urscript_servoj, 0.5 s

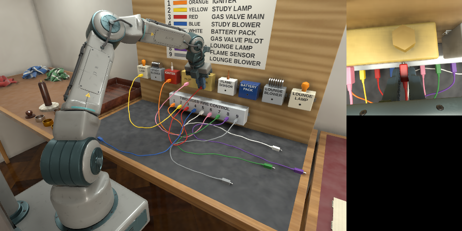R joints -31 43 -52 80 44 53 -28, 720 1 194, 39 -1 -92, 0 -100 0, 12. Torso joints 453. Base. Camera -131 -440 528, 72 52 -46, 57 -82 -3
servoj([-0.5469, 0.7468, -0.9134, 1.3945, 0.7766, 0.9258, -0.4803])
rq_move(228)
set_torso([0.453])
set_base([0.000, 0.000, 0.0000])

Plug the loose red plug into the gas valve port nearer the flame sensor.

servoj([-0.5340, 0.7578, -0.9028, 1.3754, 0.7854, 0.9106, -0.4801])
rq_move(255)
set_base([0.000, 0.000, 0.0004])
